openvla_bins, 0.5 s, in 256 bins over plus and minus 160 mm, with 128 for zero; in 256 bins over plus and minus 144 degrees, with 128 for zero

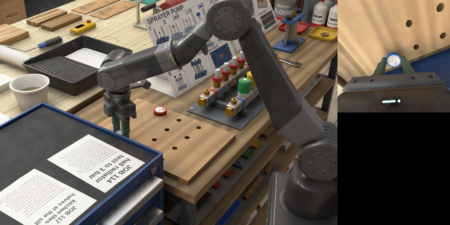R -143 61 1412, -1 85 52, 57 43 -70, 42. Base. Camera 846, 0 -85 -53

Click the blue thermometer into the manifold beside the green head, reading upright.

197 85 136 128 117 121 75 128 128 128
